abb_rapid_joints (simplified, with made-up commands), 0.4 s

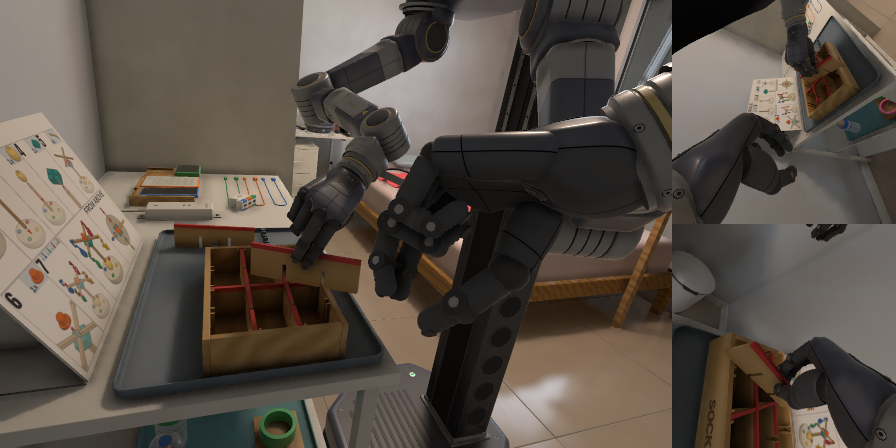R joints -12 58 -94 81 7 -64 47, 426 204 907, 45 -9 -89, 50 85 16, 0, tips 15 39 124, 24 54 126, 7 55 125, -9 40 59, -20 38 54. L joints 66 44 -6 72 65 -115 -110, 422 501 1023, 50 0 -87, -29 94 -17, 20, tips 15 -29 124, 24 -64 125, 7 -65 125, -10 -40 66, -21 -39 60. Torso joints 648. Base. Camera 545 689 1150, -30 -89 -35, -96 28 10
T_ROB_R: MoveAbsJ [-11.8,58.4,-94.2,81.0,7.0,-63.6,47.1], v10, fine, tool0;
T_ROB_R: g_MoveTo 0.0;
T_ROB_R: Set_thumb [14.8,39.4,124.4];
T_ROB_R: Set_index [23.7,53.7,125.7];
T_ROB_R: Set_middle [7.1,55.0,125.3];
T_ROB_R: Set_ring [-9.5,39.9,59.2];
T_ROB_R: Set_little [-20.2,38.0,54.4];
T_ROB_L: MoveAbsJ [65.5,44.5,-6.4,72.3,65.3,-115.4,-110.5], v10, fine, tool0;
T_ROB_L: g_MoveTo 20.3;
T_ROB_L: Set_thumb [15.0,-29.0,124.0];
T_ROB_L: Set_index [23.6,-63.9,125.4];
T_ROB_L: Set_middle [6.6,-64.7,125.4];
T_ROB_L: Set_ring [-10.3,-39.8,65.9];
T_ROB_L: Set_little [-21.3,-38.9,59.5];
Set_torso [648.4];
Set_base [0.0,0.0,0.0];

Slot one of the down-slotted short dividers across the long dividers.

T_ROB_R: MoveAbsJ [-7.5,65.0,-98.1,76.0,22.1,-42.4,29.5], v100, fine, tool0;
T_ROB_R: g_MoveTo 0.4;
T_ROB_R: Set_thumb [16.8,56.2,118.2];
T_ROB_R: Set_index [21.7,45.2,122.5];
T_ROB_R: Set_middle [6.2,47.4,121.9];
T_ROB_R: Set_ring [-9.7,40.2,58.7];
T_ROB_R: Set_little [-19.6,37.8,54.6];
T_ROB_L: MoveAbsJ [65.5,44.6,-6.4,72.3,65.3,-115.5,-110.4], v10, fine, tool0;
T_ROB_L: g_MoveTo 20.4;
T_ROB_L: Set_thumb [15.0,-28.1,124.0];
T_ROB_L: Set_index [23.6,-64.0,125.4];
T_ROB_L: Set_ring [-10.4,-39.9,66.1];
T_ROB_L: Set_little [-21.5,-39.3,59.1];
Set_base [-0.1,0.0,0.0];
